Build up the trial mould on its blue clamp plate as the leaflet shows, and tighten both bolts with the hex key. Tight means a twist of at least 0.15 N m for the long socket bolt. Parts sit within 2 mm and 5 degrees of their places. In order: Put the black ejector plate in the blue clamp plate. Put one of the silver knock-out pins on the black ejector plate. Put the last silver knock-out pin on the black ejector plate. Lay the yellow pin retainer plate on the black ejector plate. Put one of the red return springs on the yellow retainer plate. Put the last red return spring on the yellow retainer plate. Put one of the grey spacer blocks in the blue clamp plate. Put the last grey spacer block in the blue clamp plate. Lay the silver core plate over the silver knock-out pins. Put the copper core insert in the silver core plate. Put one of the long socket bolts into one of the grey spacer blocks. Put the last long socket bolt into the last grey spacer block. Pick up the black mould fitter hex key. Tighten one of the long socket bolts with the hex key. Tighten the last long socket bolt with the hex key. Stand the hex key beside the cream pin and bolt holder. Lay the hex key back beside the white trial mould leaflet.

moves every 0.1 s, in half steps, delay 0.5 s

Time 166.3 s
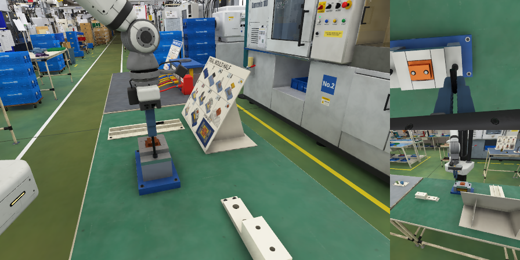C524 R470564390501600500506499400006e408445354

R500500500500628500500
R500500500500628500500
R500500500503628501500
R500500500502628499500
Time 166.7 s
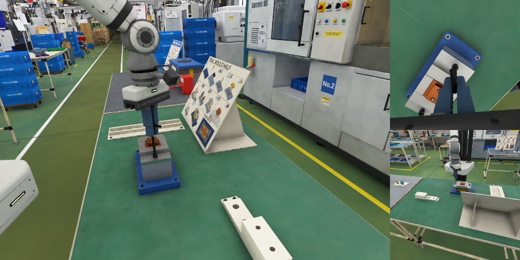C524 R470564390500600500427500432006e409445354

R500500500502618499500
R501500502500578500500
hold
R500500500500506500500
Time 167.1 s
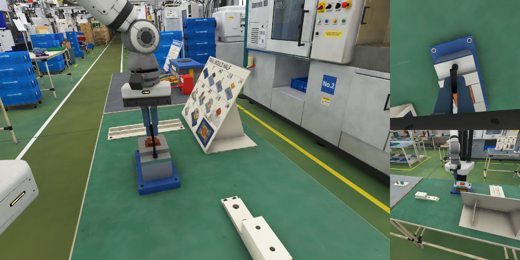C524 R470564390500600500401500514006e409445354

hold
hold
R500494500500490500500
R500488500500476500500
